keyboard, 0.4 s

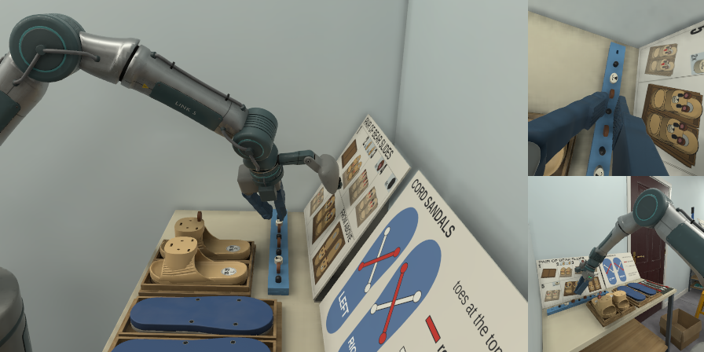R 33 442 996, 20 85 48, 98 -14 -15, 13. Base. Camera 517, 0 34 94, 100 0 0

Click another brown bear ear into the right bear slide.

> d6 f21 w28
